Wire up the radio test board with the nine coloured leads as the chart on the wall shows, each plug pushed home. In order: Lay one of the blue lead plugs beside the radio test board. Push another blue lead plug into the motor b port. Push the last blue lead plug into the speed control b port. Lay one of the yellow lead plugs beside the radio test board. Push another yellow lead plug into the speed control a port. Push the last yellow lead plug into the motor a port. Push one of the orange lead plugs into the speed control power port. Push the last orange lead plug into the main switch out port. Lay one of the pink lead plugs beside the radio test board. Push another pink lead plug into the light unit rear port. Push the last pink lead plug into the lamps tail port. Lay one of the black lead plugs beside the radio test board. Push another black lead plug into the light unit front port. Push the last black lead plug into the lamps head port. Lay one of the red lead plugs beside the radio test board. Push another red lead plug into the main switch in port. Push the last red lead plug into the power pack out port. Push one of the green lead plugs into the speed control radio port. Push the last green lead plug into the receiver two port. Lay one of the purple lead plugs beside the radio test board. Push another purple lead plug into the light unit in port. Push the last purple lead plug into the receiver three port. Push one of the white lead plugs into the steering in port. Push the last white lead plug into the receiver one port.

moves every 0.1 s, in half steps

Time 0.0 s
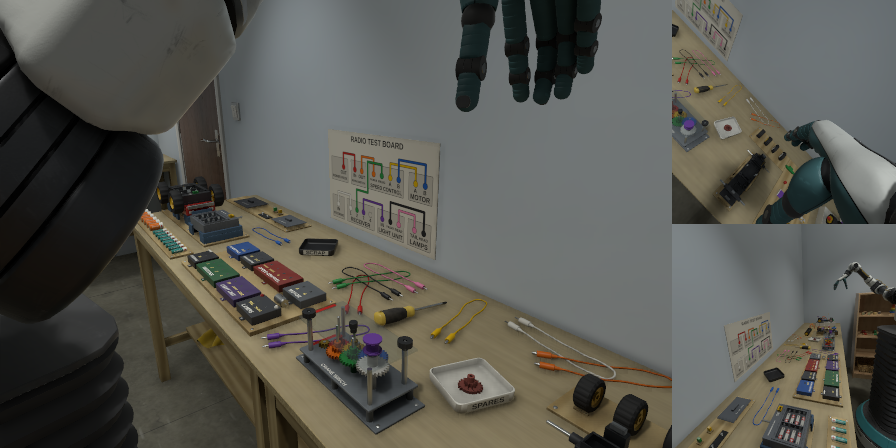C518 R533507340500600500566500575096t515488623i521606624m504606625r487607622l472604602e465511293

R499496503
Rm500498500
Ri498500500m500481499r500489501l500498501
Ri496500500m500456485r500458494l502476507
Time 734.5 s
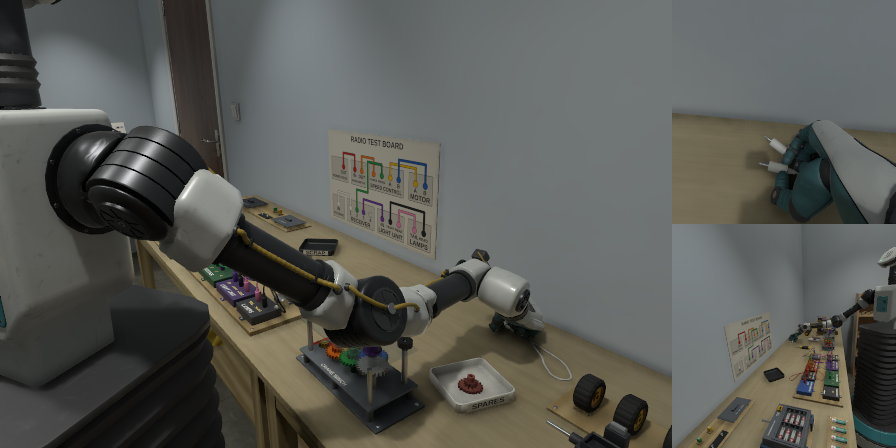C518 R589637467483586549594499534001t518534607i518558607m506544574r490540566l479539560e507583391

Rt500498499i500500501
Rt501508495i502491495m500500498r500500499l500501499
Rt502518489i503483489m500500497r500500497l501500497
Rt503524484i505478484m500500497l501500497
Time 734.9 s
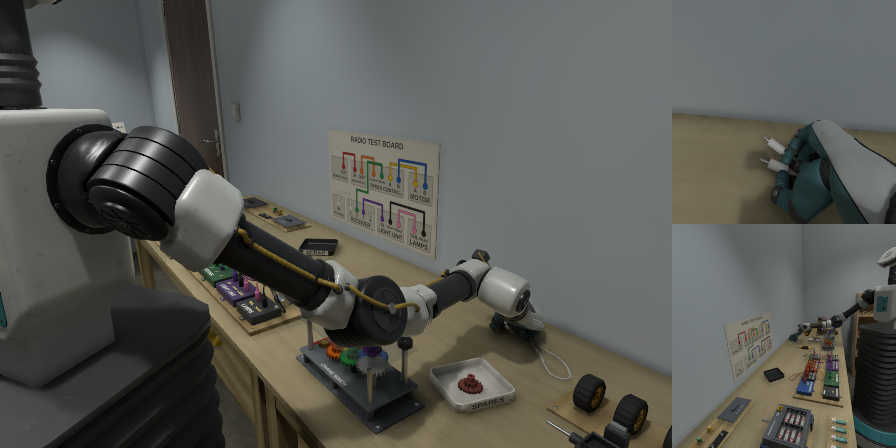C518 R589637467483586548594499534000t518535606i519557607m506544572r490540564l479539558e507583391

Rt503524484m500500497r500500497l501500497
Rm500500497r500500497l501500497
R494500501i505477483m500500497r500500497
R496496500t503524484m500500497r500500497l500500498
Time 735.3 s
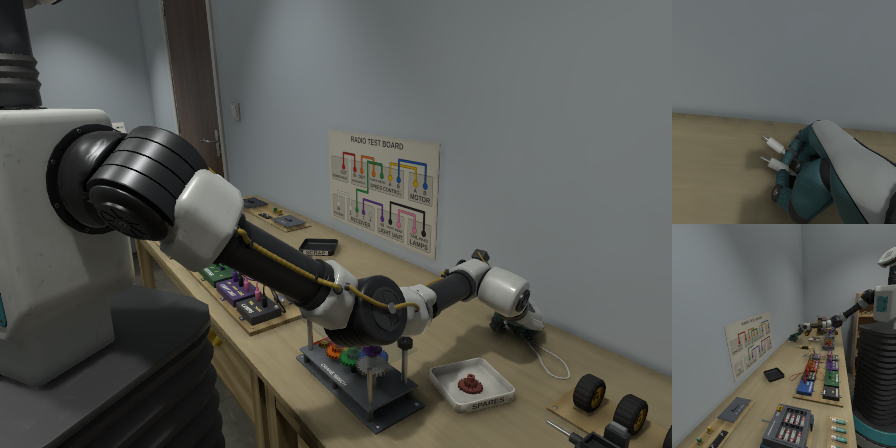C518 R589637467483586548594499534000t518536606i519557608m506544568r490540560l480539554e507583391

R496488500
R496478500t503525483i506476482m500500497r500501497l500501498
R495466498t503523484i505477483m500500497
R496458497t502519487i504481486m500500497r500501498l500501498
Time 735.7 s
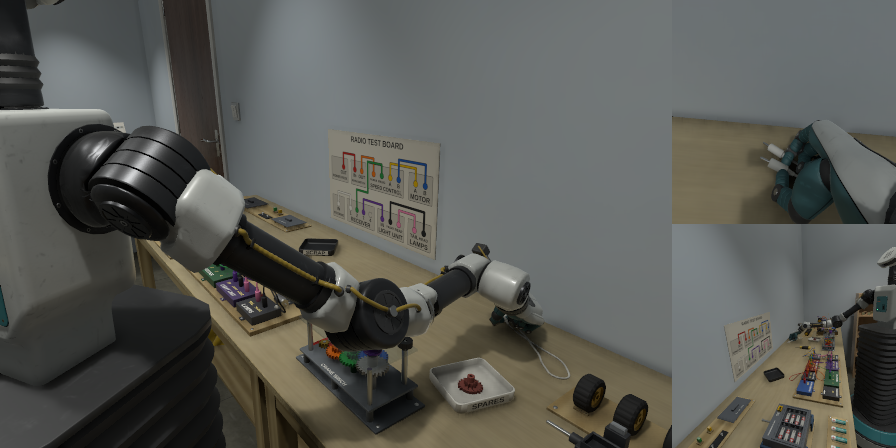C518 R588634467482586548594500535000t518536607i518557609m506544565r491541558l479540552e507584390

R496470497t501515491i503484490m500500497r499501498l500501498
R497484499t501512493i503487492m500501498
Rr499501499l500501499
Rm500501500r500502500
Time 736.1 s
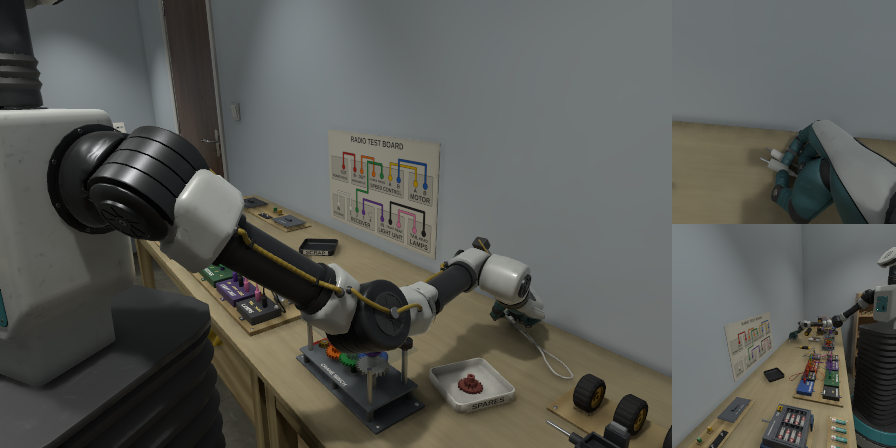C518 R588631467482586548594500535000t518536607i518556609m506545562r490542556l478542550e508584388

hold
hold
hold
R496462497
R497428499500498500500
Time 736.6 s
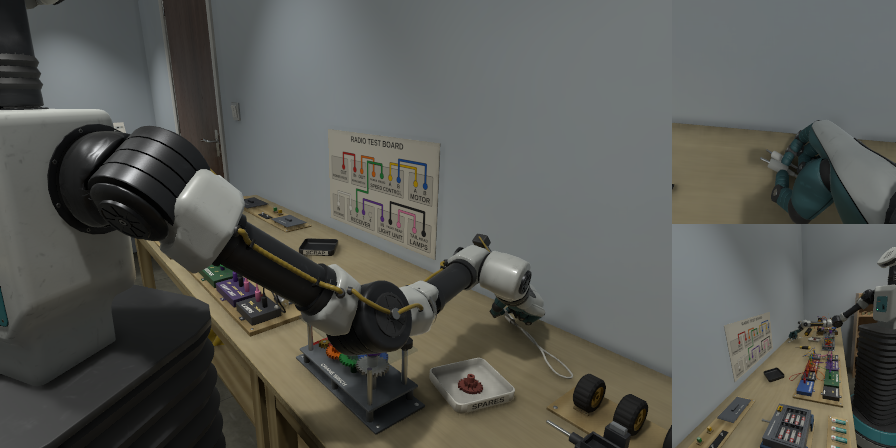C518 R588627467482586548594500535000t518535607i518556609m506545562r490543556l478542550e508584388

R499392498500496500500t501514492i503486491
R497374499501496502500i503487491
R497360499503496501500i503486491
R497356499t502516490i504484489
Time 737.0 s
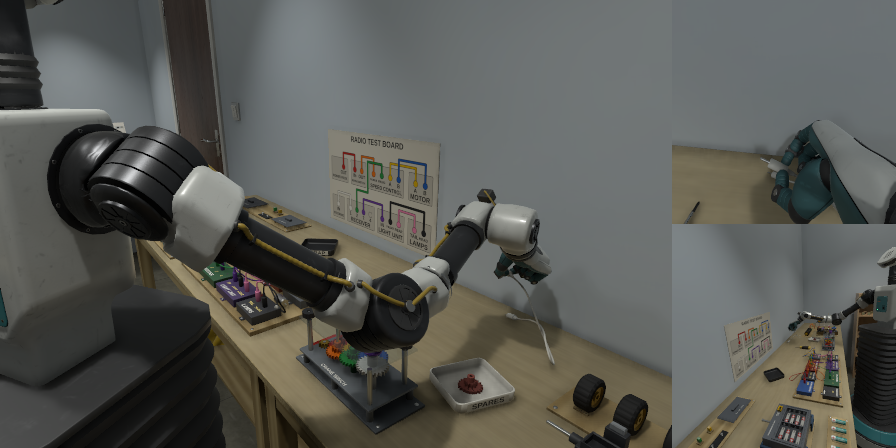C518 R588603467481585548593500537000t518536607i518556609m506545562r490543556l478542550e513579383

R497356499500498500500t502519488i504482487l500500501
R497354499i504482488
R496356500t501516491i503484490r500500499
R497356499t501512493i503487492
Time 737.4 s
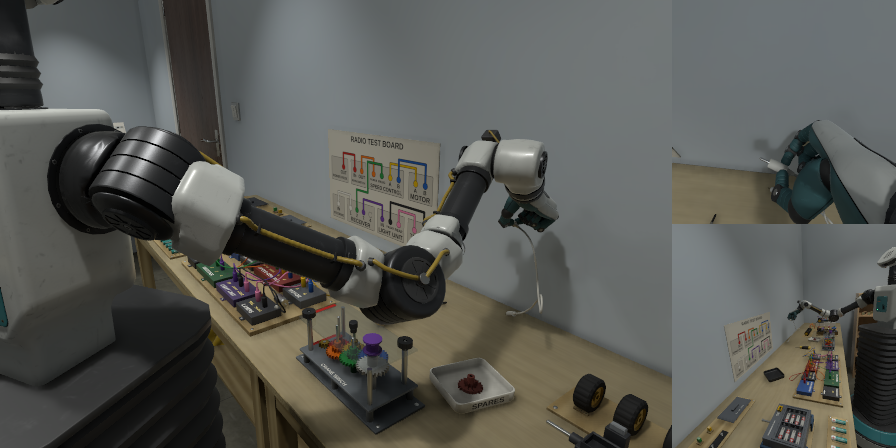C518 R588579467481585548593500537000t518536607i519556609m506545562r490543556l478542551e518570386

R497354499499500498500
R496356497499502498500t501513493
R495358498500504500500
R496356500500504500500
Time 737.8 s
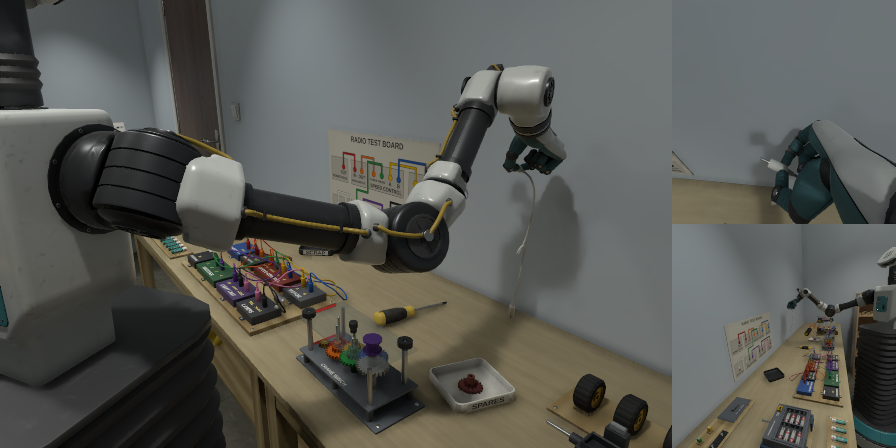C518 R588547467482586548594500535000t518535607i518556609m506545562r490543555l478542551e521557396

R496358500500504500500
R494368501
R491398504499494494500
R486432513498484487500
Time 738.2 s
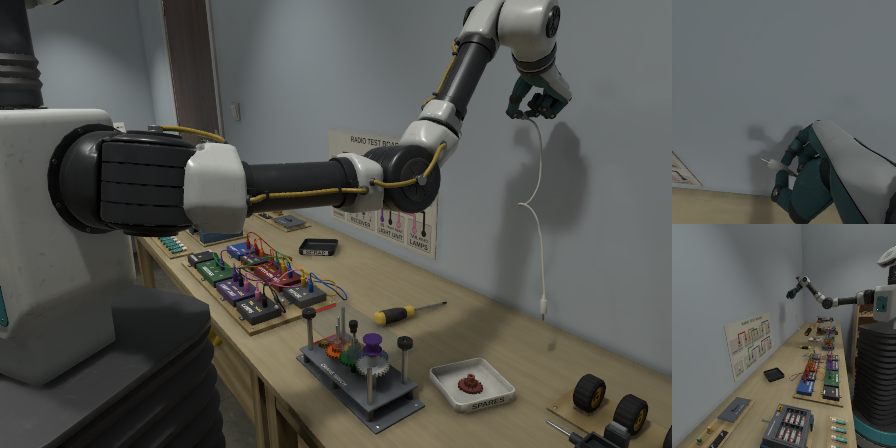C518 R588524468483586548593498537000t518535607i518556609m506545562r490543555l478542551e520538408

R476456529497468475500
R465462543495454462500
R458470551495446453500
R454478553496446451500
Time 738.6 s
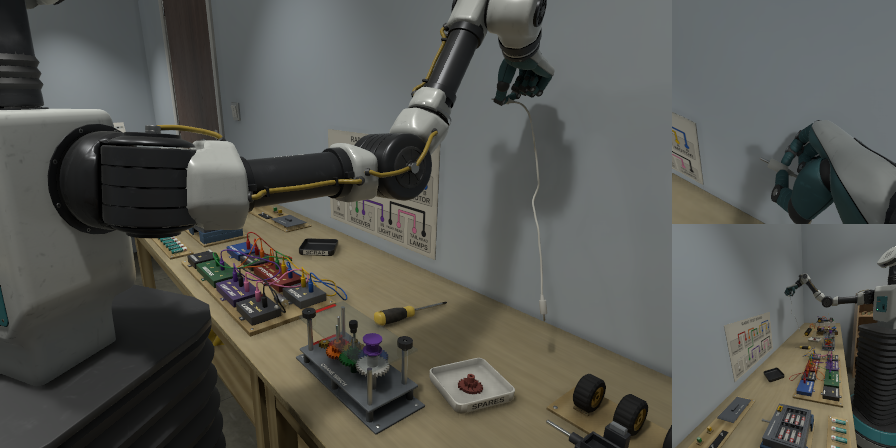C518 R582518476492591541574478564000t518535607i518556609m506545562r490543555l478542551e517534413

R455484550498448450500
R455488550500448449500
R456490552502450448500
R454494553504452447500t501514492i503486491
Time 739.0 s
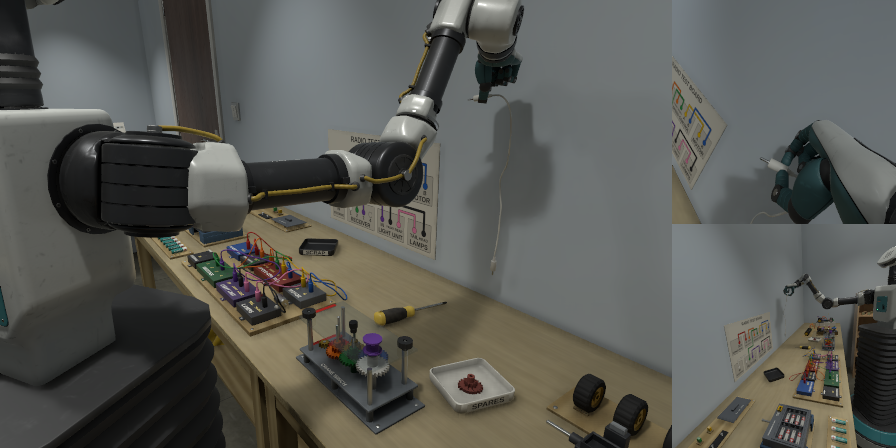C518 R575516486508591540541460582000t518535607i518556609m506545562r490543555l478542551e515538416

R452496552505454445500t501517490i503484489
R453498551506456444500t502519488i504482487
R452498552510456442500t502521486i504480485
R453500551513458443500t503523484i505478483
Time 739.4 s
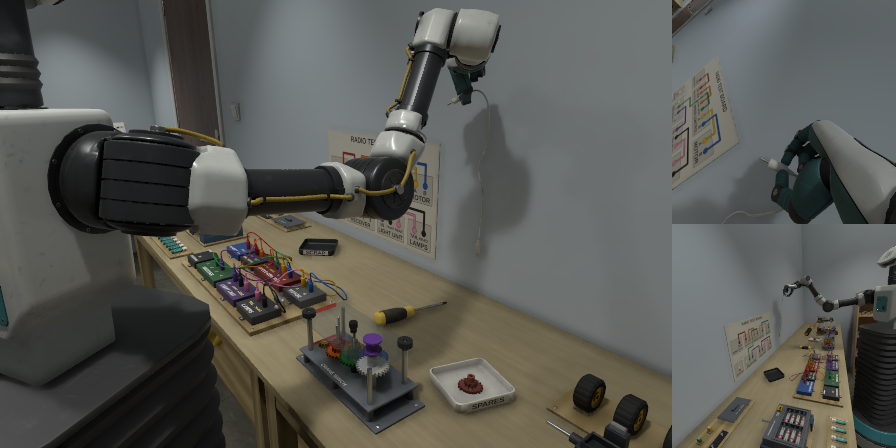C518 R566516498530580552490449585000t518536607i519556609m506545562r490543555l478542551e512544418

R452502552514460440500t503525482i505476481
R453502554515464439500
R451502555520466440500
R452502556522468439500t503525481
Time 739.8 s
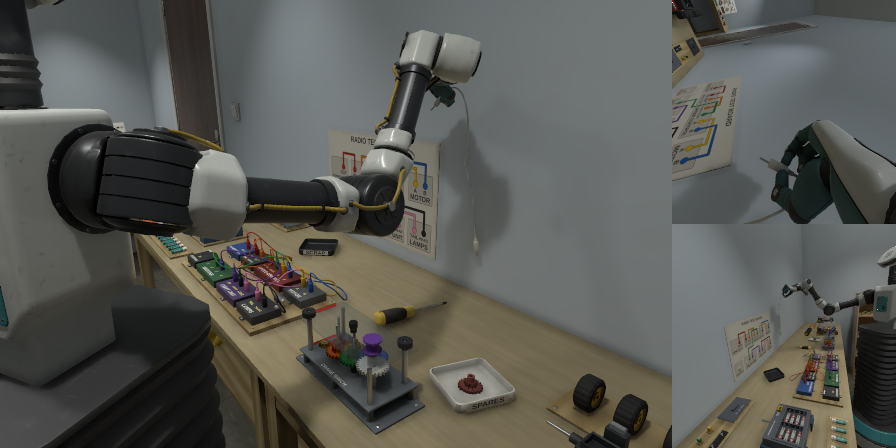C518 R557516510544557569449452572000t518536607i519556609m506545562r490543555l478542551e509551419

R454502553523472442500
R459502548523478447500
R464504541520484455500
R471502532517488465500t502524483i505477482
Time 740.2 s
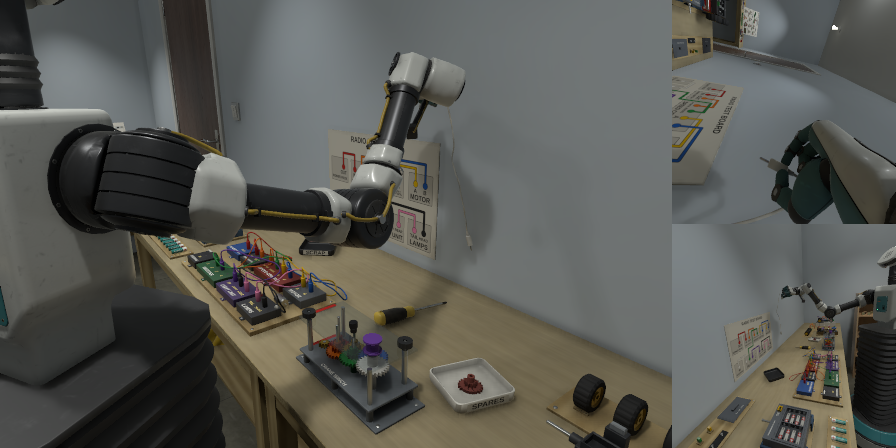C518 R551516519549532581427464558000t518536607i519556609m506545562r490543555l478542551e505557421

R482498518510492480500t502520487i504481486l500501499
Rt501516490i503484489m500501499r499501499
R497496499t501512492i503487491
hold
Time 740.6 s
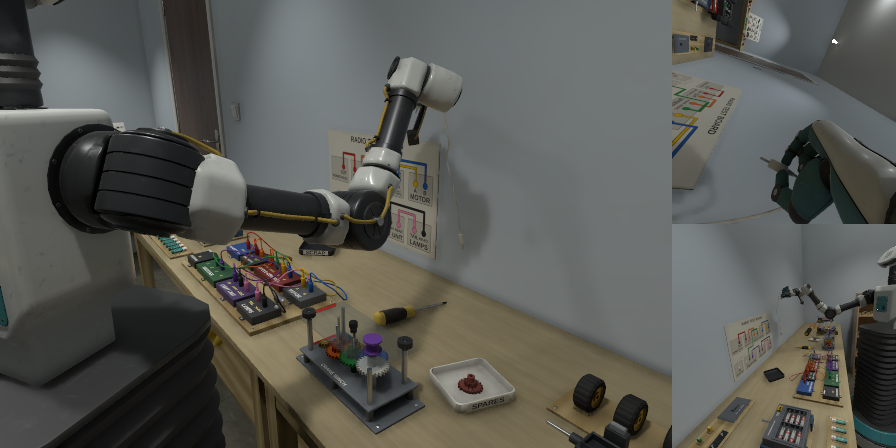C518 R549516522548524584422468554001t518535607i518556609m506546561r489544555l477543550e504558421

Rm500499501r500500501
hold
hold
hold
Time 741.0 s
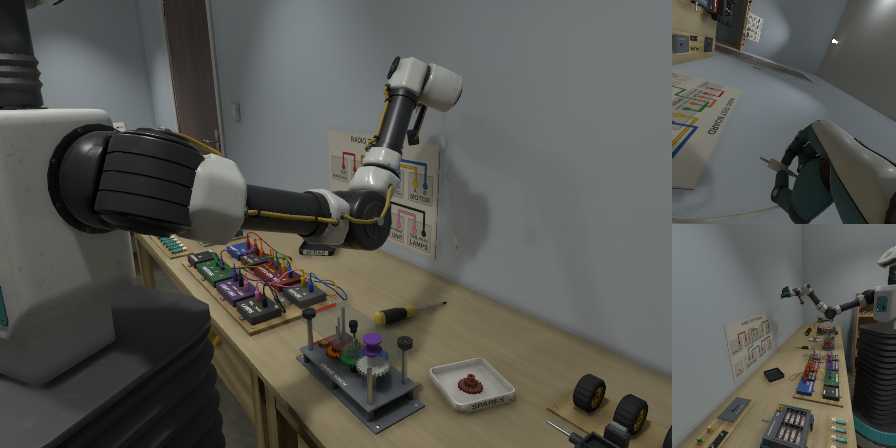C518 R549516522548524584422468554000t518535607i518556609m506545562r490544556l477543550e504558421

B501505498
B505516495
B509531490
B513544486
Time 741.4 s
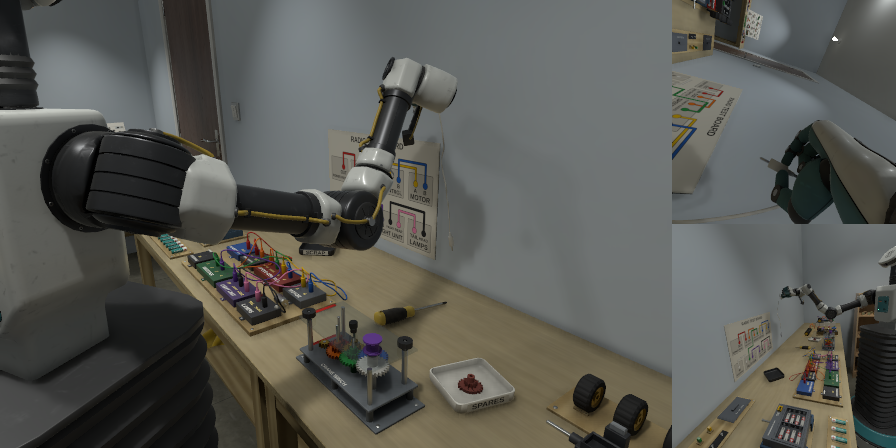C518 R546517524550524583423467555000t518535607i518556609m506545562r490544556l477543550e499558424

B516553483
B518557482
B518557481
B516552483
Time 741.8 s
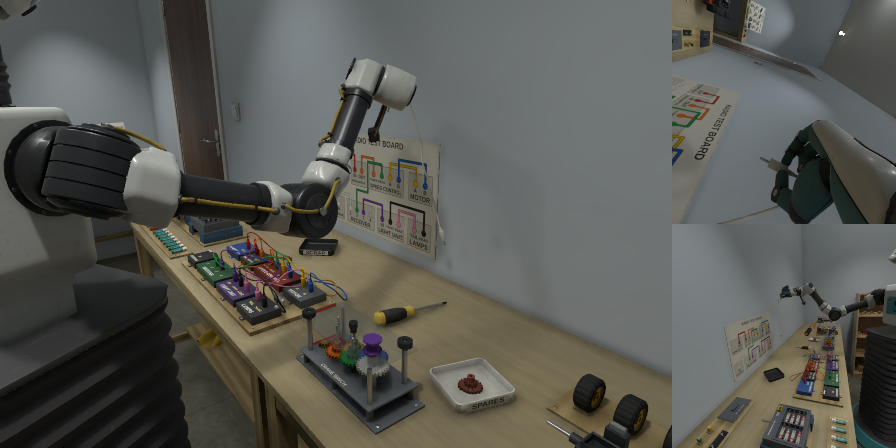C518 R534516533554524581426468559000t518535607i518556609m506545562r490544556l477543550e483558435

B513545485
B509532489
B505517494
B502506498
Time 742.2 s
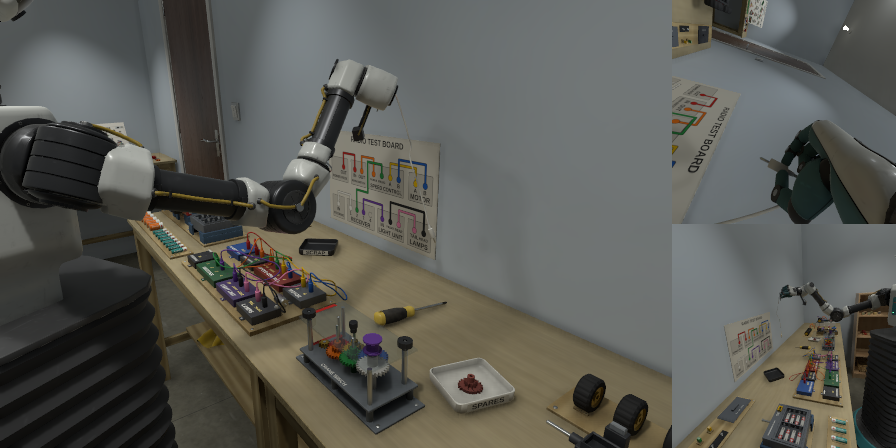C518 R527516538557524579428468561000t518535607i518556609m506545562r490544556l477543550e474558441

B501504499
B503509497
B505515495
B507521493
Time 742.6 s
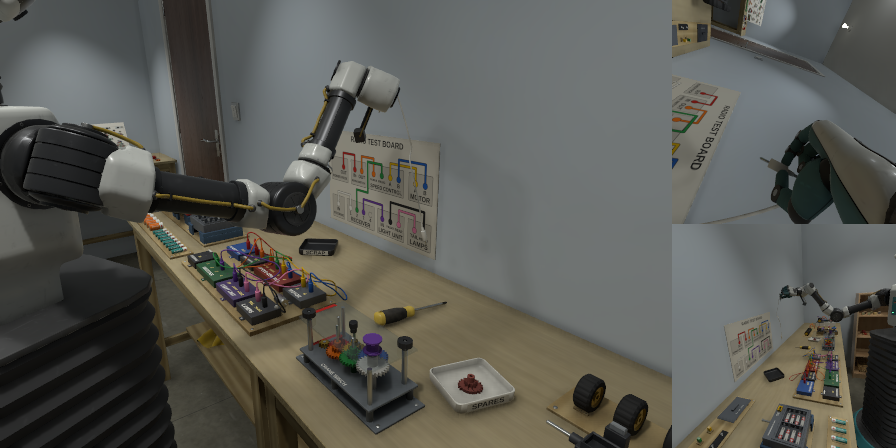C518 R529517538557524579429467562000t518535607i518556609m506545562r490544556l477543550e472558444

B509527492
B511532490
B513535488
B514539487
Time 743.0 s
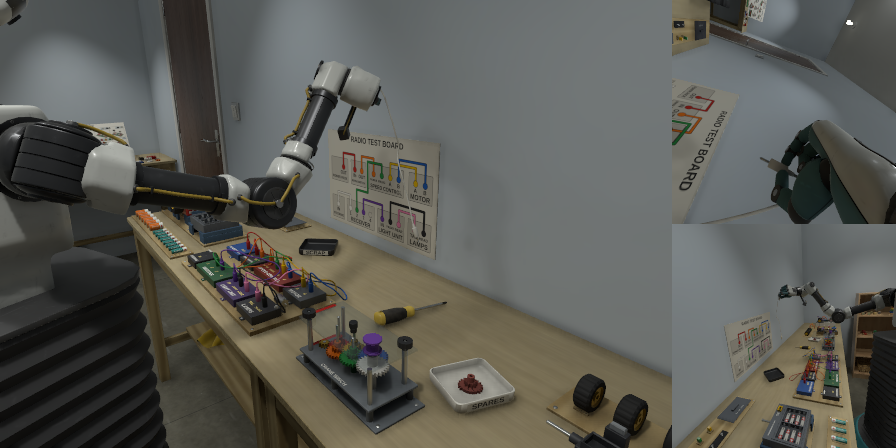C518 R521516546560524577430468564000t518535607i518556609m506545562r490544556l477543550e464558451

B516544485
B517548484
B519552483
B520556482
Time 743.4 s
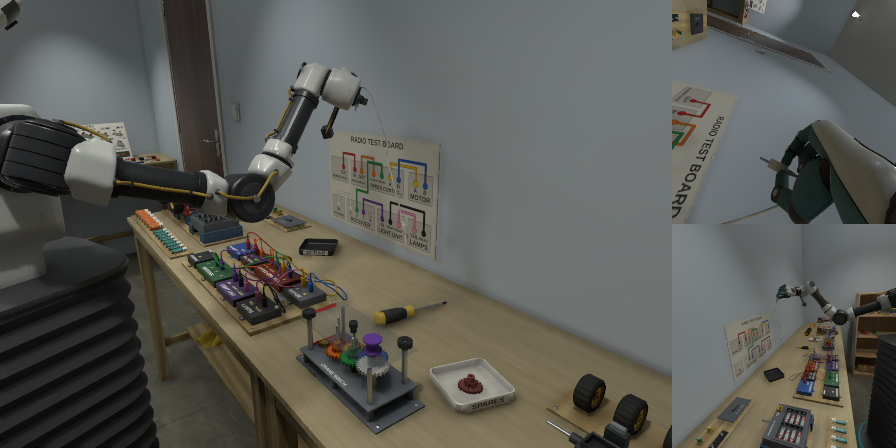C518 R514516554563524574433468567000t518535607i518556609m506545562r490544556l477543550e451558463

B521560480
B522562479
B523563479
B524567478
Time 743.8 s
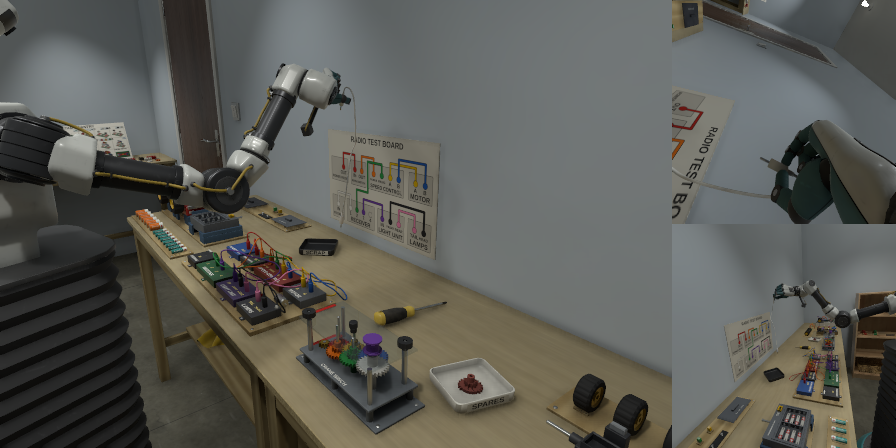C518 R503516567568524570438468571000t518535607i518556609m506545562r490544556l477543550e437558479

B525569477
B525569477
B526571477
B526572476
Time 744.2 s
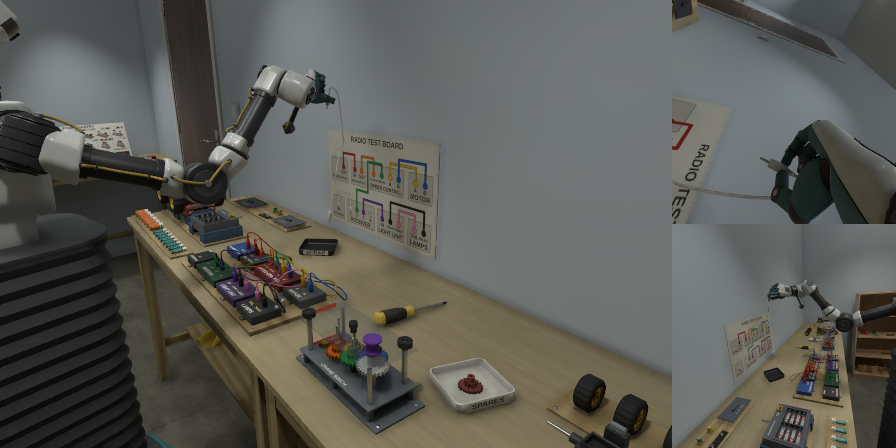C518 R493516582572524565443468576000t518535607i518556609m506545562r490544556l477543550e421558498

B527572476
B526571476
B525570477
B525570477
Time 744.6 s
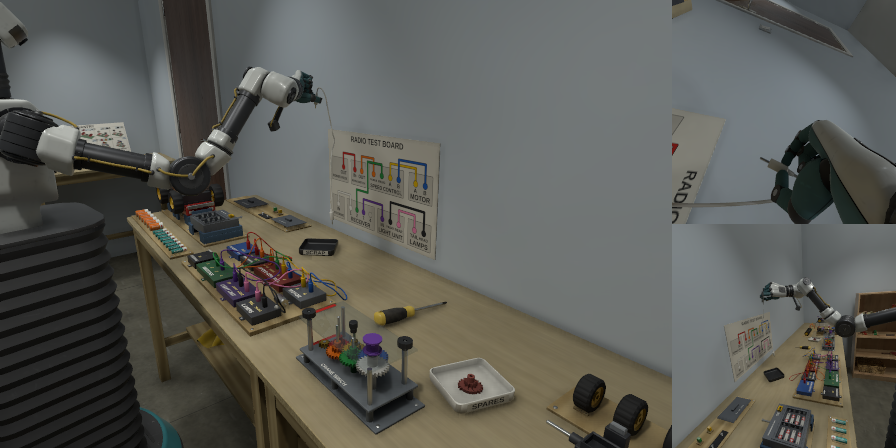C518 R484516598577524559449468579000t518535607i518556609m506545562r490544556l477543550e406558519

B525568477
B525567477
B524566478
B522563480
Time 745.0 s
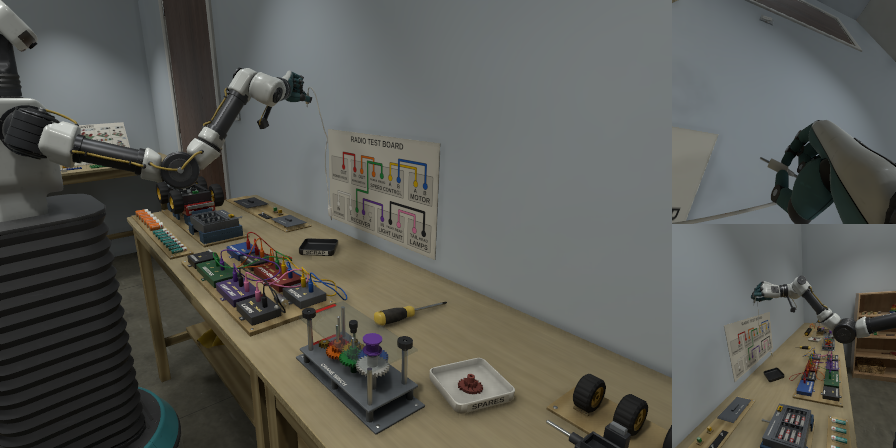C518 R477516613580524554454468583000t518535607i518556609m506545562r490544556l477543550e394558540

B521561480
B520556481
B519553482
B518548484
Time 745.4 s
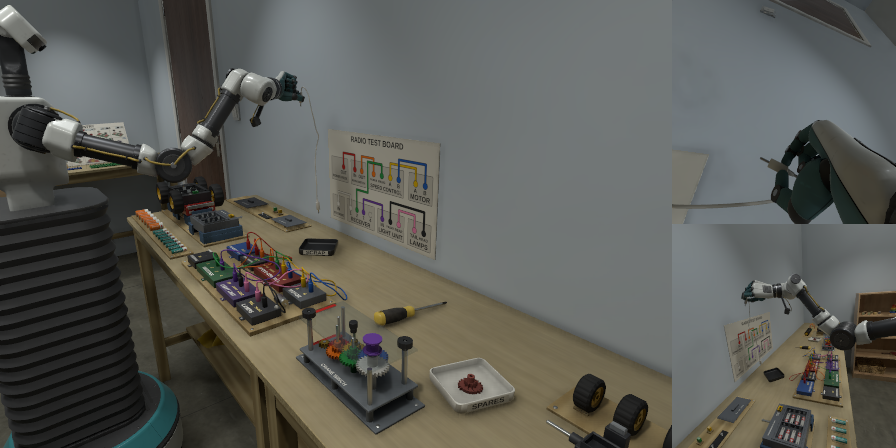C518 R472516625583524550458468585000t518535607i518556609m506545562r490544556l477543550e384558558

B517545485
B515541486
B513537488
B511532490
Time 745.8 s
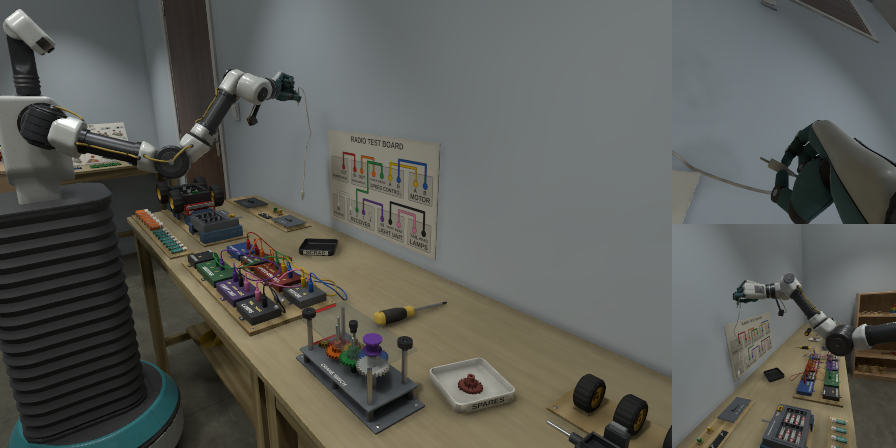C518 R468516636585524547462468587000t518535607i518556609m506545562r490544556l477543550e378558571

B509527491
B507522493
B506517494
B504511496
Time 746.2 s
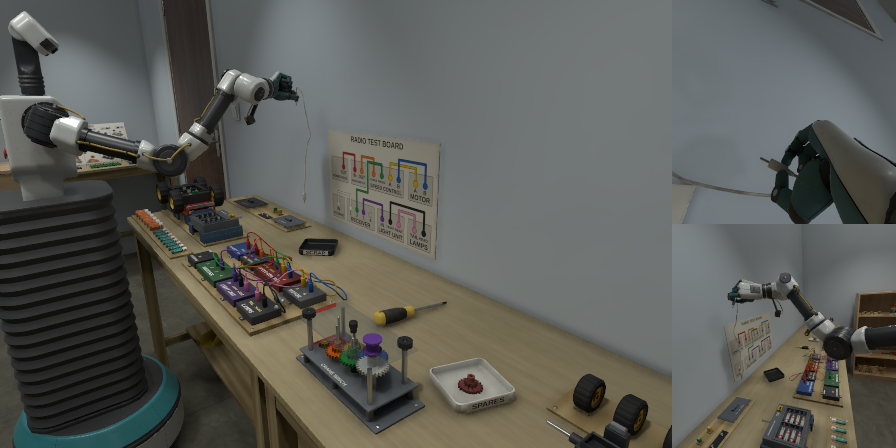C518 R467516640586524545464468587000t518535607i518556609m506545562r490544556l477543550e375558579

B502506498
hold
hold
hold
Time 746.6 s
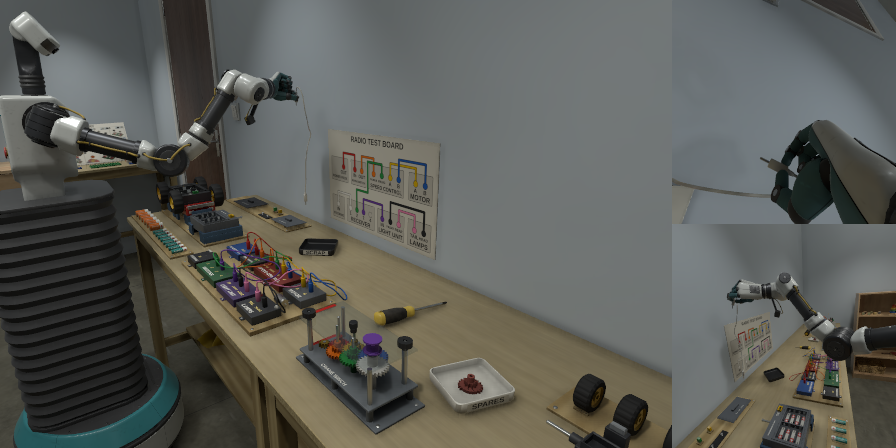C518 R467516640586524545464468587000t518535607i518556609m506545562r490544556l477543550e374558580

hold
hold
hold
hold
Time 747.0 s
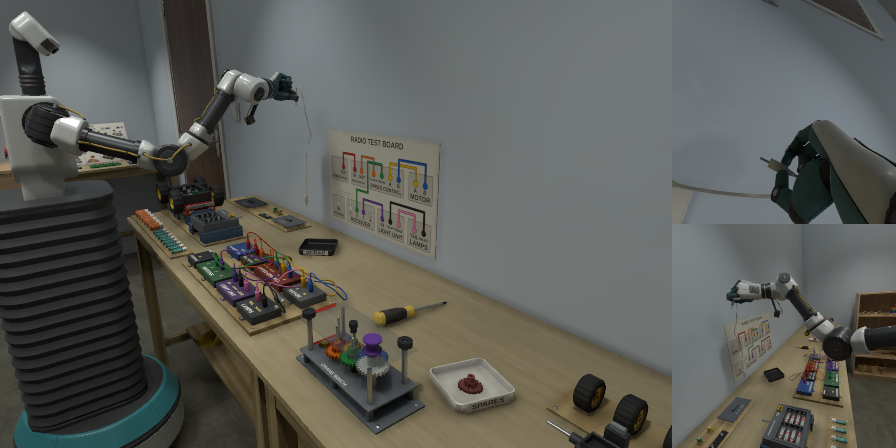C518 R466516641586524545464468587000t518535607i518556609m506545562r490544556l477543550e374558581

hold
hold
hold
R496502500498500501500
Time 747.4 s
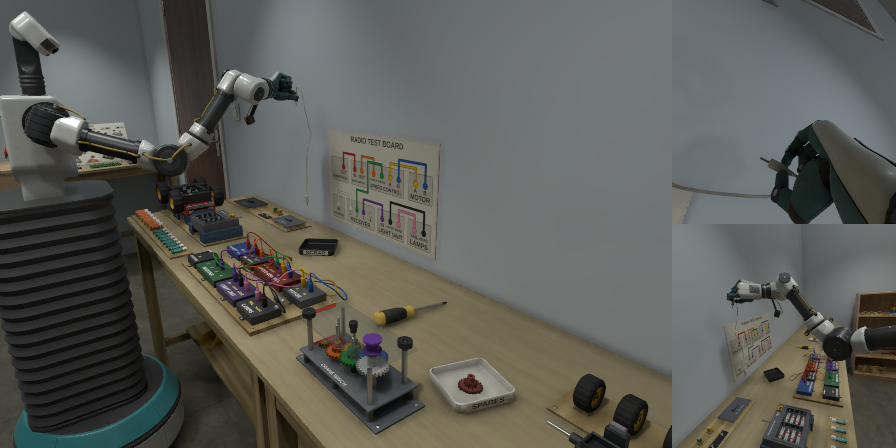C518 R466516641586524545464468587000t518535607i518556609m506545562r490544556l477543550e374558581

R493526499490500507500
R488556497481498511500
R485586496471498518500
R481604493467500523500
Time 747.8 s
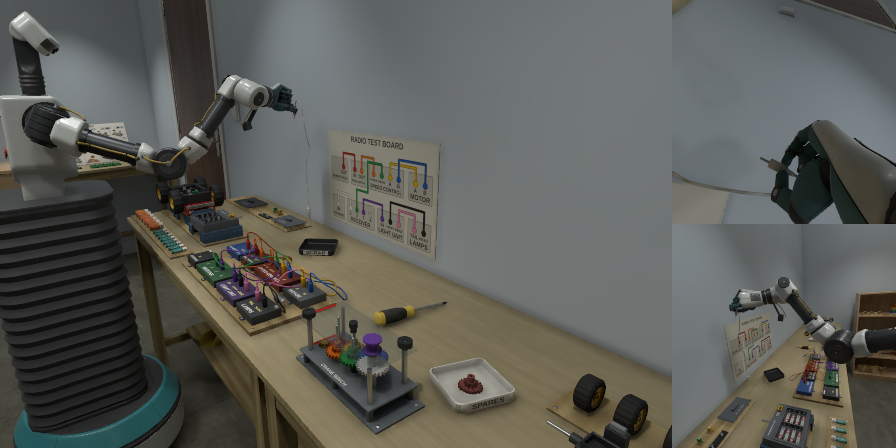C518 R465527640584535542465475590000t518535607i518556609m506545562r490544556l477543550e373560580

R477612484466506525500t501514492i503487491l501499501
R469612473470512525500i503487492
R462608458477522522500t501516491i503485490
R456602446482530518500t501518489i504483488
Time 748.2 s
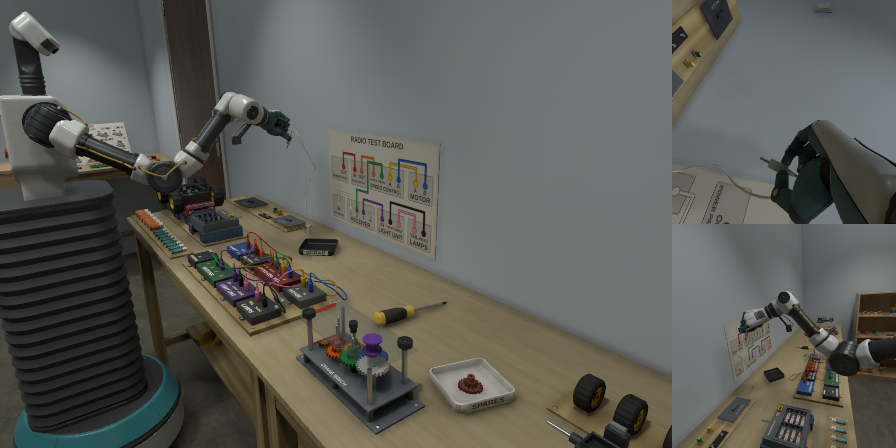C518 R460551634579556526476489596000t518535607i518556609m506545562r490544556l478542551e368570579

R452596437486534513500t502520487i505481486
R449592431491534509500t502523485i504479484
R451584430495532504500t503525483i506478482
R452572432497530499500t503526482i506477481
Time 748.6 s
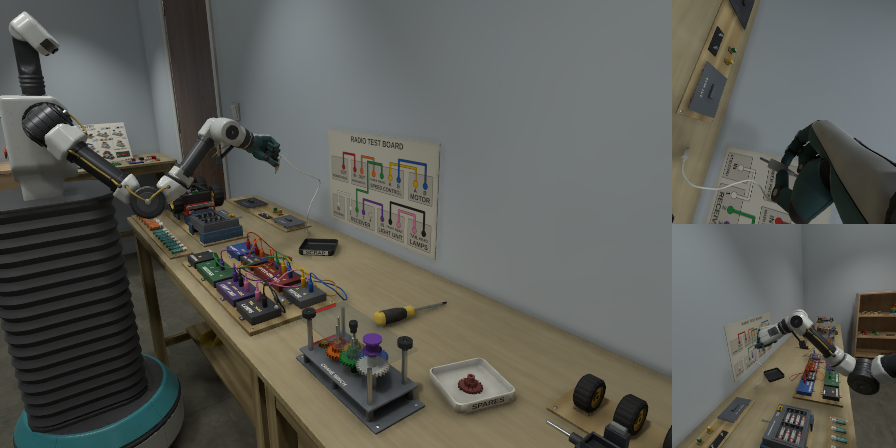C518 R449573618578562502501495600000t518536607i518556609m506545562r490544556l478542551e357587569

R447568426497530499500
R439570418496530500500
R432564413496530500500
R427556413496532500500
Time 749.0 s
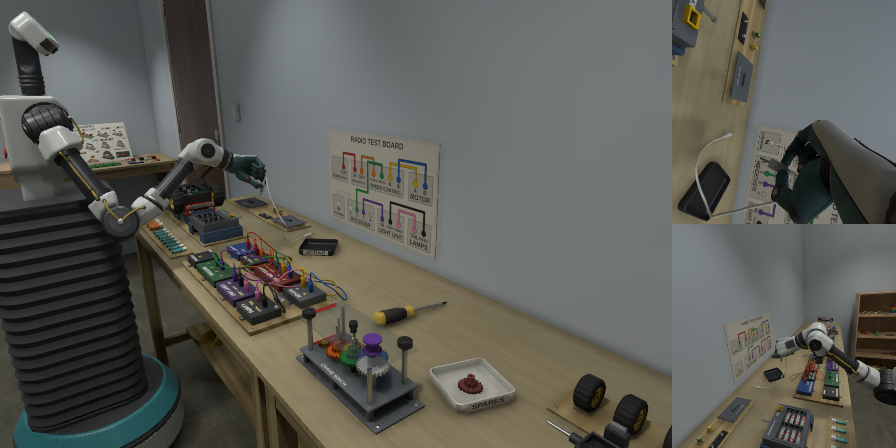C518 R437586601577562484522497598000t518536607i518556609m506545562r490544556l478542551e343598553

R419546410496536502500
R416534412496538502500
R420520421496536500500
R426516429496534497500
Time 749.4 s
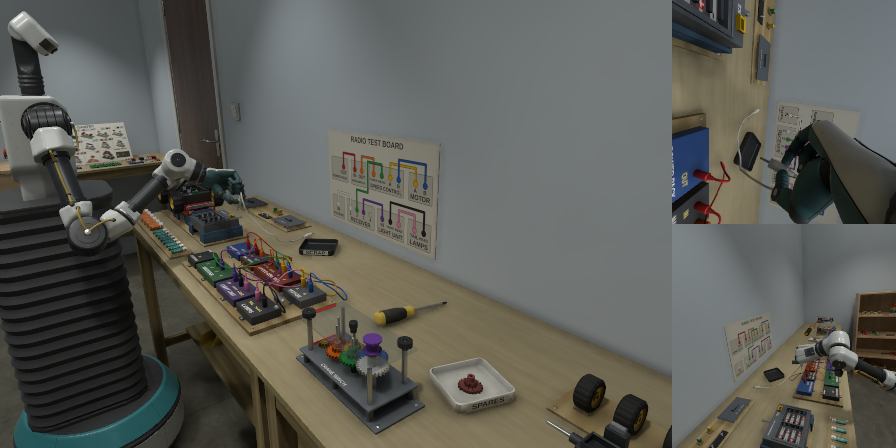C518 R423593585572562467542499591000t518536607i518556609m506545562r490544556l478542551e327601535

R423522428502532495500
R423532426505530491500
R430544432505524491500
R440558444504516494500
